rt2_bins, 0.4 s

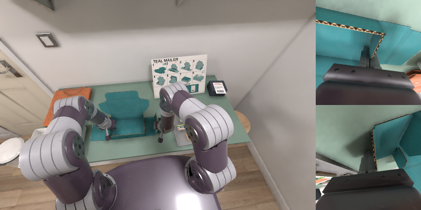R 425 -87 21, 52 12 -85, 6 98 17, 0. L 451 224 18, 24 -2 -97, 7 100 0, 6. Base. Head -10 54. Camera 12 -13 839, 57 -10 -81, -17 -98 0

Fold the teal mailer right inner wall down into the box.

0 129 135 135 128 128 128 255 128 128 128 128 128 128 254 128 128 128 128 128
